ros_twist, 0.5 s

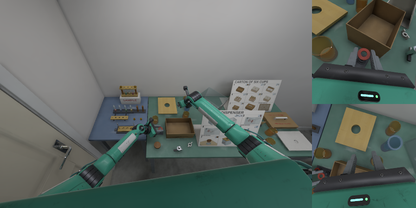R 696 -291 192, 51 10 -86, 33 -94 9, 42. L 572 -105 63, 24 -79 -57, -95 -30 1, 33. Base. Camera 133 -12 897, 64 -8 -76, -13 -99 0

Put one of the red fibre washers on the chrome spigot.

right_twist: {linear: {x: 0.000, y: 0.001, z: 0.000}, angular: {x: 0.00, y: 0.00, z: 0.00}}
right_gripper: {position: 0.042}
left_twist: {linear: {x: -0.148, y: 0.020, z: 0.039}, angular: {x: 0.17, y: 0.01, z: -0.17}}
left_gripper: {position: 0.029}
cmd_vel: {linear: {x: 0.000, y: 0.000}, angular: {z: 0.000}}
